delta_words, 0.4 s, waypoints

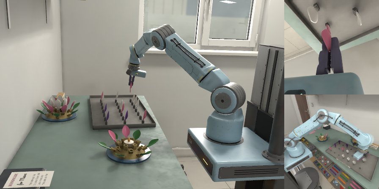R -51 379 1606, -15 99 3, -99 -15 2, 2. Base. Camera 508, 1 27 96, 100 -4 0

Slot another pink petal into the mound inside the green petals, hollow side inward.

R left 13 up 37 near 134 tipaway 4 ccw 5 tipright 6 close 2 B500500500
